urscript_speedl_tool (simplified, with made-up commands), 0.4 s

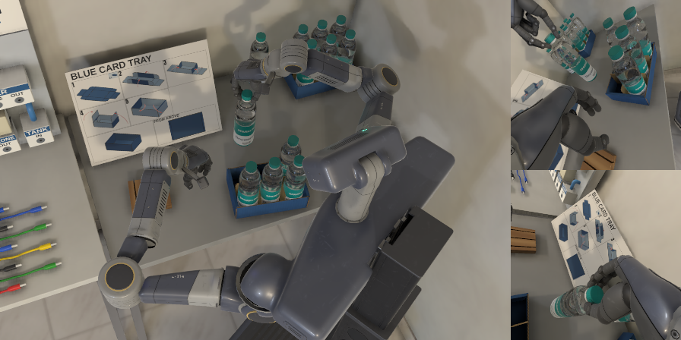R 63 1343 1116, 0 100 1, -89 -1 46, 22, tips 15 23 125, 25 59 126, 6 62 126, -10 42 56, -22 42 51. L -62 1442 906, 0 100 0, -55 0 -83, 42, tips 15 -18 125, 24 -75 126, 7 -75 126, -10 -40 66, -22 -39 60. Base. Camera 1635, 6 84 54, 100 -7 0

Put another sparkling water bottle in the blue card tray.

right: speedl(in_tool([0.187, -0.103, -0.021, 0.00, 0.00, -0.60]), a=5)
right: rq_move(234)
right: set_thumb([0.000, 0.000, 0.000])
right: set_index([0.000, 0.000, 0.000])
right: set_middle([0.000, 0.000, 0.000])
right: set_ring([0.000, 0.000, 0.000])
right: set_little([0.000, 0.000, 0.000])
left: speedl(in_tool([0.000, 0.000, 0.000, 0.00, 0.00, 0.00]), a=5)
left: rq_move(143)
left: set_thumb([0.000, 0.000, 0.000])
left: set_index([0.000, 0.000, 0.000])
left: set_middle([0.000, 0.000, 0.000])
left: set_ring([0.000, 0.000, 0.000])
left: set_little([0.000, 0.000, 0.000])
set_base([0.000, 0.000, 0.000])
